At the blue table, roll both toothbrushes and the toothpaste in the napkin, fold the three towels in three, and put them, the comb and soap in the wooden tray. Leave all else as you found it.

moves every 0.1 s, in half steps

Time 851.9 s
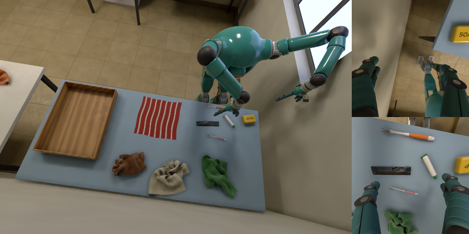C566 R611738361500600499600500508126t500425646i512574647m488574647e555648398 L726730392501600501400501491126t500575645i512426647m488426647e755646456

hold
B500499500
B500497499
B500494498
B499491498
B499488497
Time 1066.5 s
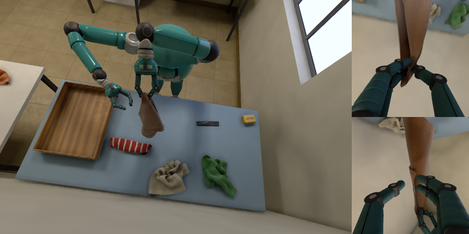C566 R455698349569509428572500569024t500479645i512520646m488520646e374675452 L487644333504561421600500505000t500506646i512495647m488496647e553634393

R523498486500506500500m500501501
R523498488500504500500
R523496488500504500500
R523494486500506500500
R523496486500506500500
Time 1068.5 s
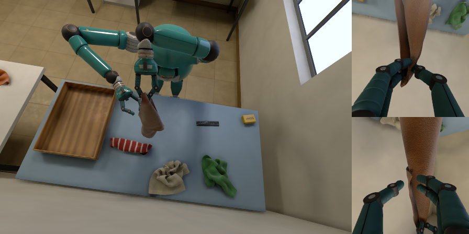C566 R468696342560509421580500560026t500478645i512520646m488521647e380667436 L487644333504561421600500505000t500506646i512495647m488496647e553634393

hold
hold
hold
hold
hold
R504498492
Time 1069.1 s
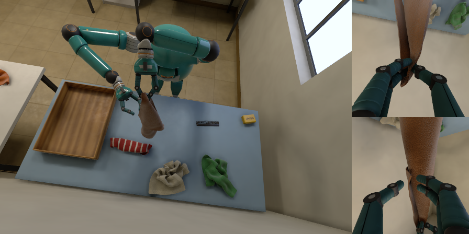C566 R468696342560509421580500560026t500478645i512520646m488521647e380667436 L487644333504561421600500505000t500506646i512495647m488496647e553634393

R509498484
R514498478
R515498478
R515498478
R515498478
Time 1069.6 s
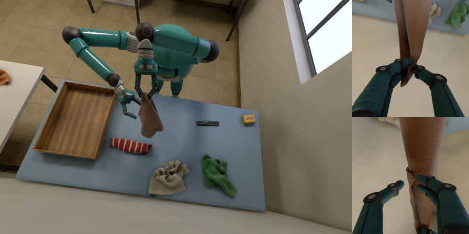C566 R472695336560509421580500560026t500478645i512520646m488521647e384665430 L487644333504561421600500505000t500506646i512495647m488496647e553634393

R512498481
R509498484
hold
R501500497
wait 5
R501500502t500502500i500498500m500496499
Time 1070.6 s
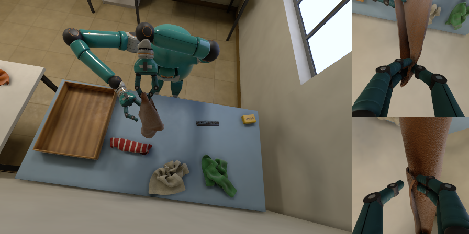C566 R473695333560509421580500560026t500478645i512520646m488521647e386663426 L487644333504561421600500505000t500506646i512495647m488496647e553634393

R503500503t500504500i500496500m500494499
Rt500504500
Rt500504500i500496500m500495500
Rt500504500i500496500m500496500
Rt500504500i500496500m500496500
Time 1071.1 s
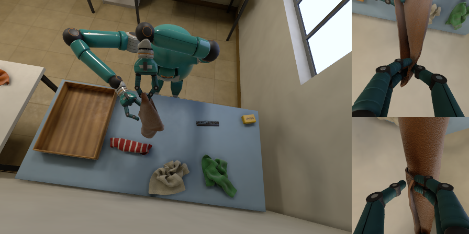C566 R474695334560509421580500560015t500483645i512516646m488514646e386663426 L487644333504561421600500505000t500506646i512495647m488496647e553634393

Rt500504500i500496500m500495500
Rt500504500i500496500
Rt500504500i500496500m500496500
Rt500504500i500496500m500495500
Rt500504500i500496500
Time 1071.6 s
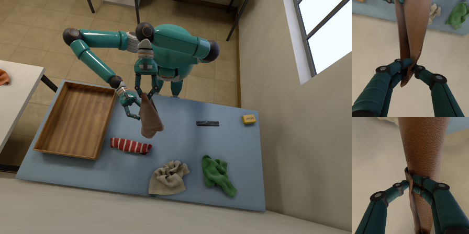C566 R474695334560509421580500560003t500489645i512510646m488508646e386663426 L487644333504561421600500505000t500506646i512495647m488496647e553634393

Rt500504500i500496500m500495500
Rt500504500i500496500m500495500
Rt500505500i500495500m500494500
Rt500506500i500495500m500494499
Rt500502499i500494500
Rt500508497i500495498m500492497
Rt500518491i500487494m500484493
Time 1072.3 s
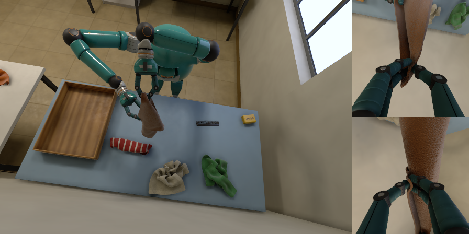C566 R474695334560509421580500560000t500491647i512505648m488506648e386663426 L487644333504561421600500505000t500506646i512495647m488496647e553634393

Rt500527484i500481489m500477488
Rt500530482i500478488m500475486
Ri500479488
hold
Rt500528483
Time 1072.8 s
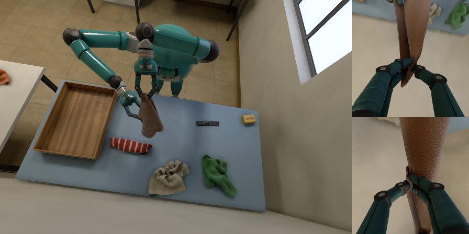C566 R474695334560509421580500560000t500493646i512504647m488504648e386663426 L487644333504561421600500505000t500506646i512495647m488496647e553634393

hold
hold
hold
hold
hold
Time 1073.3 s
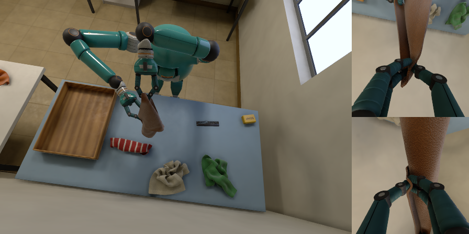C566 R474695334560509421580500560000t500493646i512504647m488504648e386663426 L487644333504561421600500505000t500506646i512495647m488496647e553634393

hold
hold
hold
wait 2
R495496504500494500500 L503502501500510500500
R486492509503486501500 L508506504500522500500
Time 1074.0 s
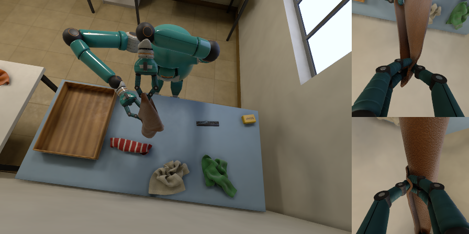C566 R473694334562509422579500562000t500493646i512504647m488504648e385664427 L487644333502561421600500502000t500506646i512495647m488496647e555634392

R483490512503484501500 L510508505498526501500
R481490513501486504500 L508506506498524501500
R482492509501488504500 L508506504500520500500
R485494505503492501500 L505504502500514500500
R491498505502494499500 L505504502500510500500
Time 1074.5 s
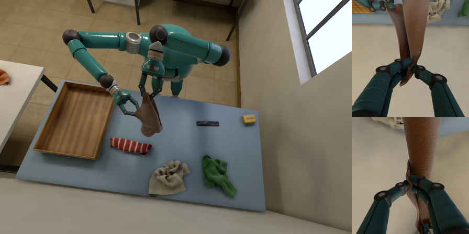C566 R469692337570513430571500570000t500493646i512504647m488504648e379672433 L489646334486560422598500482000t500507646i512495647m488496647e567636389

R494496506500492500500 L503504503500510500500
R487496507501492502500 L505504502500512500500
R483492506501494502500e484552510 L505504502500514500500
R484490508501492502500 L508504504500516500500
R482492510501490502500 L508506504500516500500
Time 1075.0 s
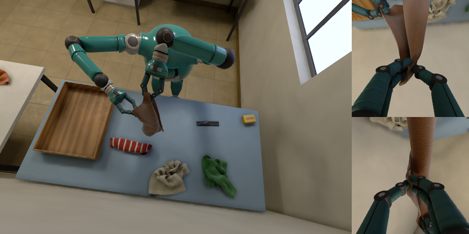C566 R465691339574515435566501575000t500493646i512504647m488504648e375685435 L490647335476560424595500470000t500507646i512495647m488496647e573638387

R479488512501488502500 L508508504500520500500
R476486515503486501500 L508510506500524500500
R474486516503484501500 L511512507498526501500
R474486516501484502500e496524508 L512512509498526501500
R472484518501486502500e497530503 L510512509500526500500
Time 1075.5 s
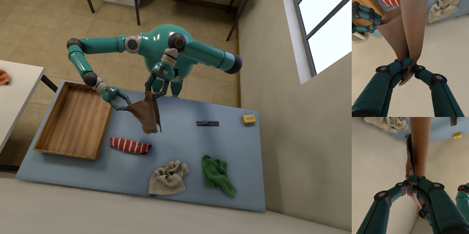C566 R458688343582518445556501583000t500493646i512504647m488504648e374692438 L492650337460559430587500450000t500507646i512495647m488496647e585643385

R472484518503486503500e498526501 L508510510500524500500e537518496
R472486518503484503500e499524498 L506514511500524500500e535516496
R475480519501484504500e501520496 L504508511498526501500e535516498
R477488519503486508500e502518489 L504520511500526500500
R475480519500488513500e502506493 L503512516497526499500
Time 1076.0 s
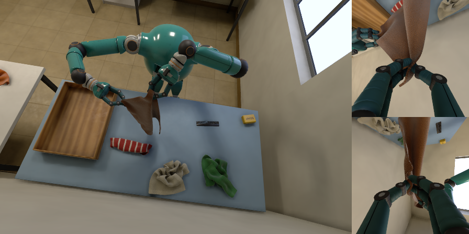C566 R451684348587523457544501590000t500493646i512504647m488504648e373698438 L493653340444558441572500431000t500507646i512495647m488496647e594649383

R476476523501488515500e503500490 L504514518497526499500
R474472524502488516500e505496483 L502516523497528499500
R474472524502488516500 L502520525497526499500
R475470526502486516500 L503520527497526499500
R476468528501486515500 L502518531497526499500
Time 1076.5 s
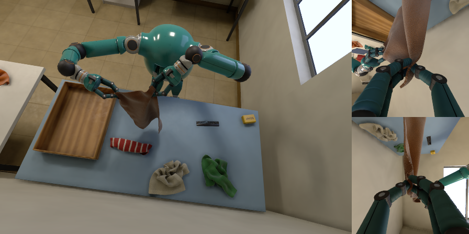C566 R444677355587536468532506594000t500493646i512504647m488504648e374695435 L494658347432558455553497415000t500507646i512495647m488496647e601655382

R476468530503488514500 L503522533497526499500
R477470531503488516500 L503522533497526499500
R480472533502488516500 L502522535497526497500
R482476532501488515500 L503520537497526497500
R482480534501488515500 L503520537499526498500
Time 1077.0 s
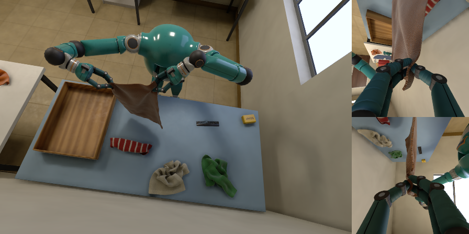C566 R437669364584549478521508598000t500493646i512504647m488504648e376689432 L494664357424558471530493405000t500507646i512495647m488496647e606661382

R485486535502488516500 L503522537499526498500
R489490536502488516500 L503522539497526499500
R491494541500494517500e497476522 L503522545496524499500
R493498551498498518500 L505522549494520500500
R496500561497500516500 L505522557494518502500
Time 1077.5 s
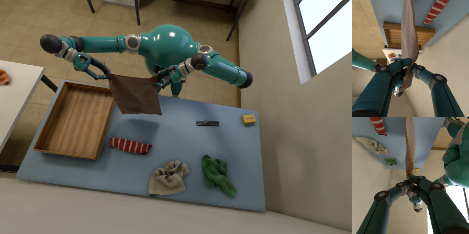C566 R434667376577562484512511599000t500493646i512504647m488504648e375683437 L494670369420558487508490401000t500507646i512495647m488496647e609667381

R497500563497502516500 L506522559496516501500
R496500561497502516500 L505524556496516499500
R498500556497502516500e499472562 L506520553496516499500e514502510
R500500549497502516500e500490536 L506516547496516501500
R500502542498502518500 L505514538494516502500
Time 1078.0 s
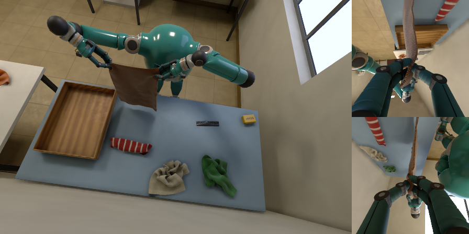C566 R433667392566572480512516598000t500493646i512504647m488504648e374677453 L495675385418557497493485401000t500507646i512496647m488496647e613668383

R499502528 L502512525496512501500
R498500511499500504500
hold
hold
hold
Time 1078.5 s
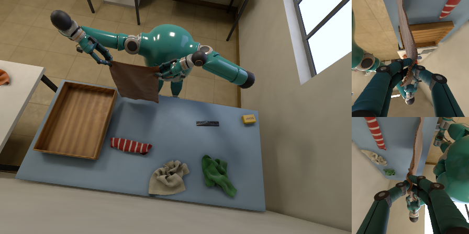C566 R433667395562576479512517598000t500493646i512504646m488504648e374678453 L495676388417556500488483402000t500507646i512496647m488496647e614670383

hold
R501512504501500504500 L501514504
R501526510501502508500 L503528509
R501536510501502510500 L503536509
R500540506502502512500 L501540508
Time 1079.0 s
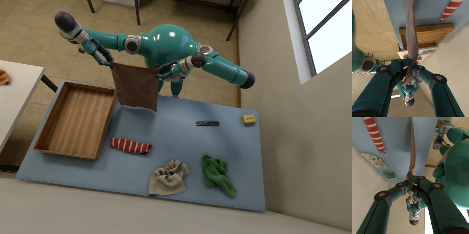C566 R433672397558579479512517598000t500493646i512503646m488504648e373683450 L496682390417556500488483402000t500507646i512496647m488496647e615671383

R501540496502502512500 L499540496501500496500
R499538485501502510500 L498538484500500494500
R496536472501502510500 L496536470499500492500
R495536462501502510500e505472513 L494536460497498492500
R495538455501500510500e509456518 L493538456497498492500
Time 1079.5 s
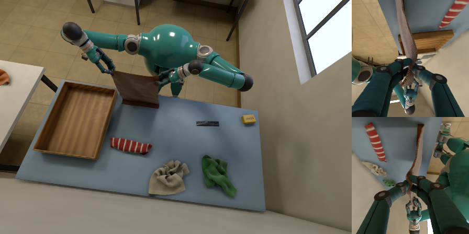C566 R432683391549585479512517598000t500494646i512503646m488504648e373683451 L495693384421561499488483402000t500507646i512496647m488496647e614675381

R494540453501502510500e506476498 L493538456500500494500
R494542453501502510500e502504470 L492542454502500493500
R495546451503502509500 L493546450502498493500
R494550447503502509500 L492550448502498493500
R495554444503502509500 L491552446502498493500
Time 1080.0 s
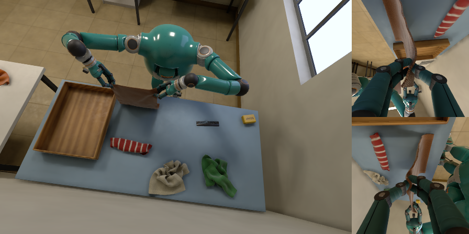C566 R431696378540590481512515598000t500494646i512503646m488504648e374684442 L493705371425566500487485402000t500507646i512496647m488496647e610682377

R495556443504502511500 L491554444500498494500
R494558441504502511500 L491558439500498494500
R492558441503502509500 L489558440502498493500
R492558441503500509500 L490558442502498493500
R493554445504500511500 L491552444502500493500e476520487
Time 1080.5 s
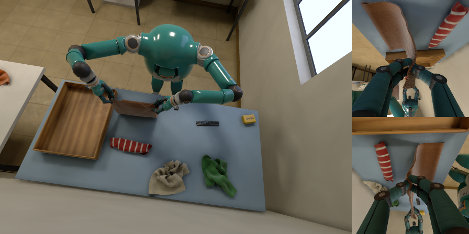C566 R429712362532594485511512599000t500494646i512503646m488504648e378694427 L491721355429571500488488402000t500507646i512496647m488496647e604690372

R494552447504502511500 L491550446502500493500
R495548451503502509500 L493546450502498495500
R495544455503502509500 L493544456502498493500
R496536463501502510500 L494536464500498494500
R498528471501502510500 L494528470500498494500
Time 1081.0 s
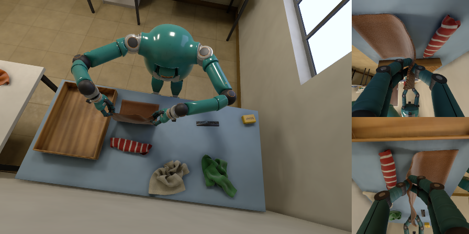C566 R427725349522597489512509599000t500494646i512503646m488504648e383700416 L490734342434575502487491401000t500507646i512496647m488496647e597695369

R498516484503502508500 L498514484
hold
L500500500
hold
hold
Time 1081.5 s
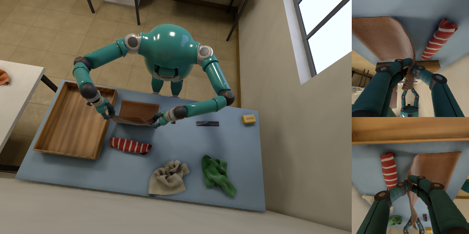C566 R427727347519598490512508599000t500494646i512503646m488504648e385700414 L489736340435576501488491401000t500507646i512496647m488496647e596696368

hold
hold
hold
hold
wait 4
R503486514501500496500 L503486514501500502500
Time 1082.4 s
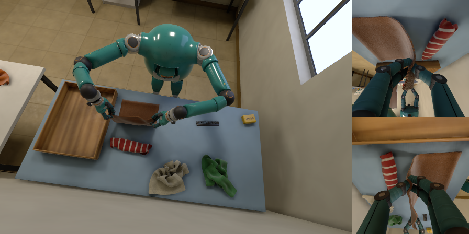C566 R427727347520598490512508599000t500494646i512503646m488504648e385700414 L490736340435576501488491401000t500507646i512496647m488496647e596696368

R504472528499500492500 L506472528501500504500
R503464537499498492500 L506464536502500506500
R503462539501498491500 L506462540504500505500
R504458541501500491500e485476529 L506460542504500505500
R505456545501500491500 L507456544
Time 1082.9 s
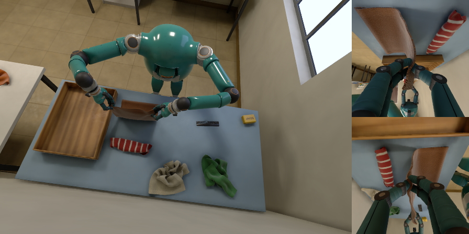C566 R428716358527596489512507599000t500494646i512503646m488504648e381696420 L491725351431573502489493401000t500507646i512496647m488496647e601692371

R506452547501500491500 L508454548501502504500
R507452549501498491500 L507452550502502506500
R507452549501498491500 L509452550504502505500
R505450551501500491500 L509452550504502505500
R505450551501500491500 L507450550502500506500
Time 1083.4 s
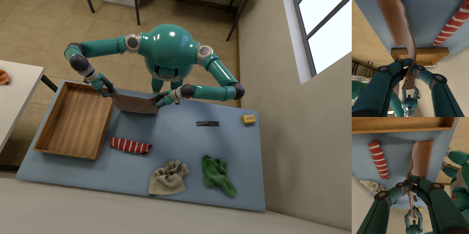C566 R430702371535593490513506599000t500494646i512503646m488504648e377690429 L493712364428569504488494401000t500507646i512496647m488496647e606686374

R505450549501498491500 L507452550502500506500
R504452547501498491500 L508454548
R506452547501500491500 L508454546503502503500
R506452547501500491500e496470535 L508452546e510470511
R504448547501500491500 L508450548503500503500e507464514
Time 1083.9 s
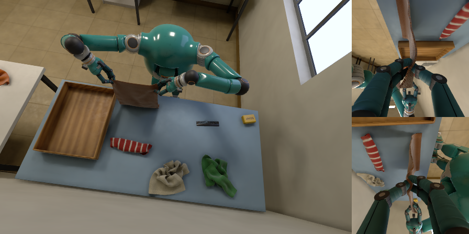C566 R432689385543590490512505599000t500494646i512503646m488504648e375683439 L494698378426567506488495401000t500507646i512496647m488496647e610678377

R505444551501500491500 L508444552
R507442555502498489500 L509442554503500501500
R507442555502498489500 L509442554504502501500
R504442554502500489500 L507442555
R505444551503500490500 L508444552503500501500
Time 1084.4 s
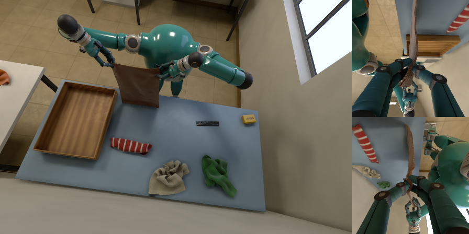C566 R433673400552585492513502599000t500494646i512503646m488504648e375676448 L496682393425565507488497401000t500507646i512496647m488496647e610669381

R507448549501500491500e503480527 L508448548503500501500
R504454541500500489500e503480533 L506456542
R504462535502498489500 L504462537503500501500
R502474525502498489500e499506496 L504474524504500501500
R501484515501500491500e496518482 L502484512
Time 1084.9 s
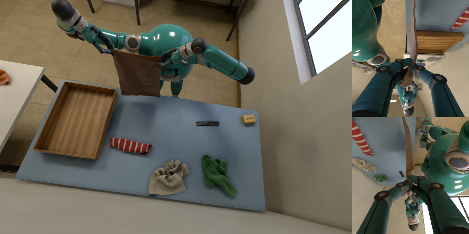C566 R435662410559580493512500599000t500494646i512503646m488504648e375674453 L497671403424565509488500401000t500507646i512496647m488496647e609662384

R498494505 L500492506503502501500
hold
hold
R501500497 L501502497
R499508490499500503500 L500510487498500501500
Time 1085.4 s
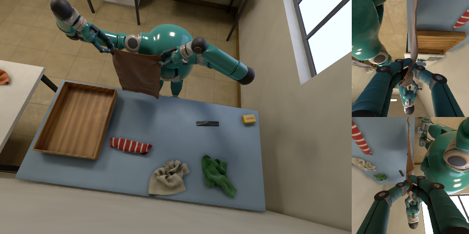C566 R435662410560580493512500599000t500494646i512503646m488504648e375675451 L497671403424564510488500401000t500507646i512496647m488496647e609662384

R496518478498500507500 L498520477496500501500
R496532463497500510500 L496532463494500502500
R495542451495500510500 L493542451
R493548445497500510500 L491546446496500499500
R493548445496500508500e499520473 L491548444496500499500
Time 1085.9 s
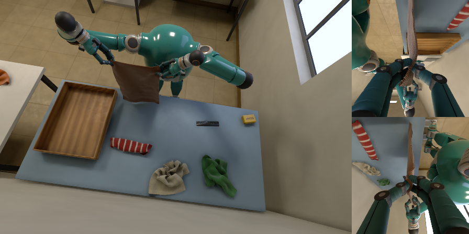C566 R433672398553584491512504599000t500494646i512503646m488504648e375678445 L496681391424564507487496401000t500507646i512496647m488496647e610668381

R494548447497502510500e500516477 L491548446496498499500
R495548449500502511500e502518470 L493546450497498497500
R494550447500500511500e503518467 L492548448498500494500
R493552443499500509500e504518469 L491552444
R492554441499502509500e505508477 L492554441499498496500
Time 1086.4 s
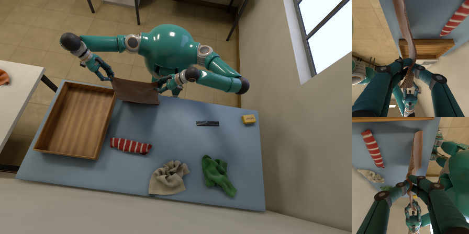C566 R431687382545589490512505599000t500494646i512503646m488504648e375683437 L494696376426567506488495401000t500507646i512496647m488496647e609676377

R492556441500502511500e505514473 L492556441496498495500
R494558441500500511500e507520466 L491556439496500495500
R494558441500500511500 L489558438499500496500
R492558441500502511500 L489558440499498496500
R492558441500502511500 L492556441498498494500
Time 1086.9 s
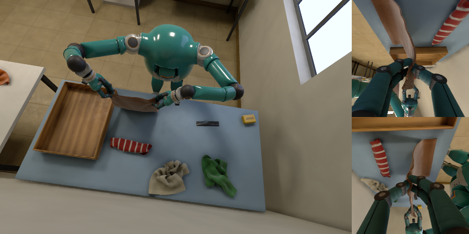C566 R429703366536593490512506599000t500494646i512503646m488504648e378689427 L492712359429570504488494401000t500507646i512496647m488496647e605685373

R493556443499502509500 L493554443498498494500
R495554444499502509500 L491554444496500495500e481520490
R495552449500502511500 L490550448497500497500
R493548451500500511500 L493546450499498496500
R495544457500500511500 L495544455498498494500
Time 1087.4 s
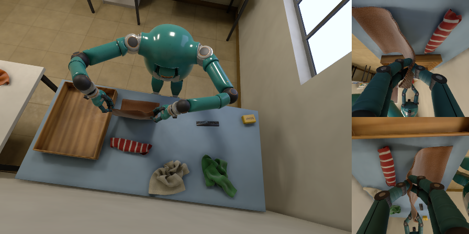C566 R427718351527596490512507599000t500494646i512503646m488504648e382695418 L490727344433574503488493401000t500506646i512496647m488496647e599692370

R497538461500502511500 L492538460496500495500
R496532465500502511500 L494532466496500495500
R497526473500500511500 L495526474
R499514485 L499514485499498498500
hold
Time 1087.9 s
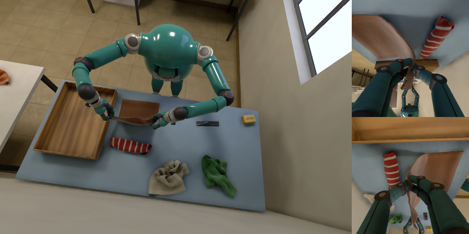C566 R427725344519598490512508599000t500494646i512503646m488504648e386698411 L489734337435576502488492401000t500506646i512496647m488496647e595695368

L500500500
hold
hold
hold
R500500500
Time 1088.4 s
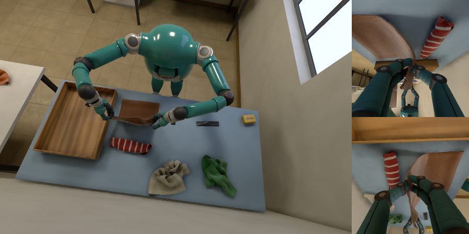C566 R427725344519598490512508599000t500494646i512503646m488504648e386698411 L489734337435576501488491401000t500506646i512496647m488496647e595695368

hold
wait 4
R497504486 L497504486499500498500
R496508472499500503500 L496508470499500496500
R495512462 L493510462500500494500
R495512457 L492510458
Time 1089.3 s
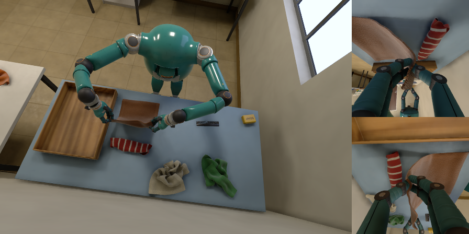C566 R426726339519598489512508599000t500494646i512503646m488504648e389699408 L489735332437578501488492401000t500506646i512496647m488496647e591696367

R494514453501502502500 L492512454499498496500
R494512453 L494512453498498494500
R495512455499500503500 L493512456
R494512460499500503500 L492510458499500496500
R496510465499500503500 L494510466498500494500
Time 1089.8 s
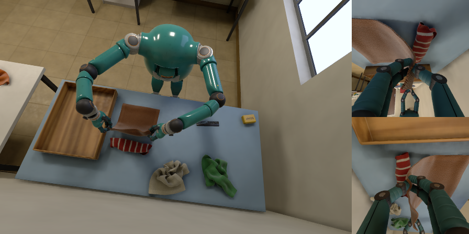C566 R425730327517598490512508599000t500494646i512503646m488504648e397699400 L487739320440580501488492401000t500506646i512496646m488496647e581697365

R497508473499500503500 L497506473
R497504486 L499504485499498498500
L498500494
hold
hold
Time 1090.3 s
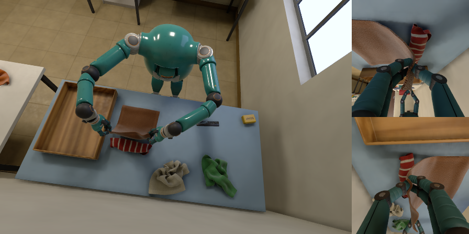C566 R424731323516598490512508599000t500494646i512503646m488504648e399699397 L487740316442581500488492401000t500506646i512497646m488496647e577697364

hold
hold
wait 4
R502486518 L503486520
R506470540501500497500 L506472542
R508460552501500496500e467482533 L509462554502500499500
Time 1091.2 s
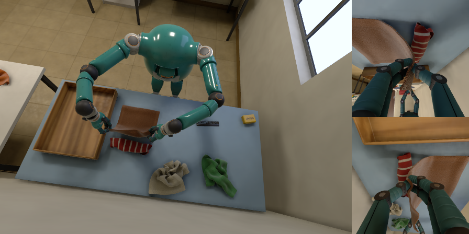C566 R425728327517598490512508599000t500494646i512503646m488504648e396698400 L487737320442581500489491401000t500506646i512497646m488496647e581695365

R508460559502500495500e465470538 L511460560
R507456563e465468540 L512456564504502499500
R509452567503500497500e467466544 L511454566
R509450569502498495500e471460544 L509452569
R507448568502498495500 L509448567502500499500
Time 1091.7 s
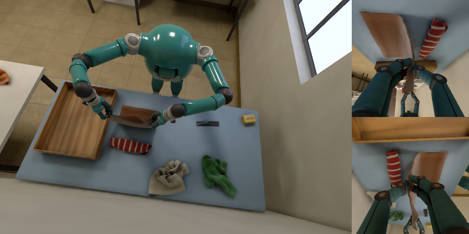C566 R427715345520598491512507599000t500494646i512503646m488504648e387689412 L489724338442582501488493401000t500506646i512497646m488496647e591687367

R508450565502500495500 L510450564504500499500
R507454561 L511456562
R507448557502500495500 L510450558
R507448557e487468534 L510450558
R508446559501498496500e487460541 L509448561e508482506
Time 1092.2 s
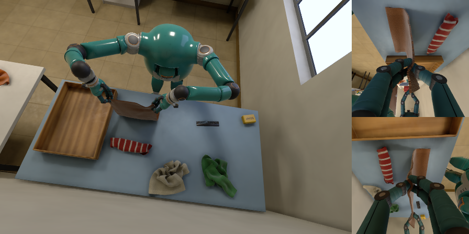C566 R429701362524597492512505599000t500494646i512503646m488504648e382682422 L492710355442582502489494401000t500506646i512497646m488496647e596679371

R507442561501498496500e491466539 L509444561e512462515
R506442559501500496500e494476530 L510444558
R508436559501500496500e497472527 L508434559
R508442559501500496500e498476524 L509444561
R507438557501500496500 L508440559
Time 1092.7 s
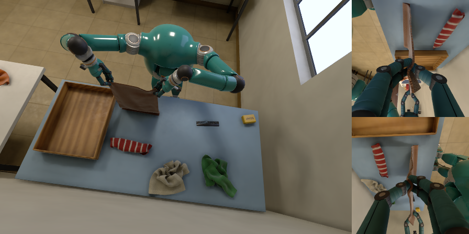C566 R431684379528596491512505599000t500494646i512503646m488504648e380674431 L493693372442581502488494401000t500506646i512497646m488496647e598668375

R507442555501500496500 L509444556503502501500
R506442553 L509442554
R505446551501498497500e503474520 L507446550
R507448549501498496500e503464533 L508450546500500500500
R506454542501500496500e502468535 L506454542
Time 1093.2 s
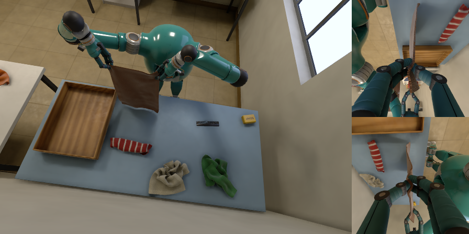C566 R433669393531595491512505599000t500494646i512503646m488504648e380667437 L495678386441581503488495401000t500506646i512497646m488496647e598659379

R505458538501500496500e504468535 L506458540
R503466533501500496500e502476531 L505466532
R503472527499500496500e502482525 L505472526
R503484514e502490512 L503484514
Re501496504
